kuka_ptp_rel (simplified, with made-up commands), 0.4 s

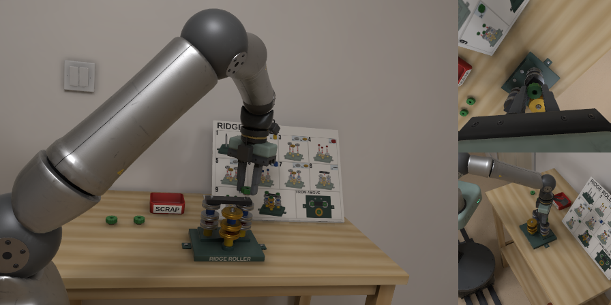R joints 37 39 52 89 -33 68 -161, 595 -29 995, 0 0 -100, 3 -100 0, 28. Torso joints 494. Base. Camera -213 -494 1319, 81 53 -25, 57 -81 12

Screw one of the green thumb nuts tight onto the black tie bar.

PTP_REL {A1 -1.19, A2 -0.86, A3 -2.66, A4 0.93, A5 1.56, A6 -2.14, A7 9.44}
GRIP(18.2)
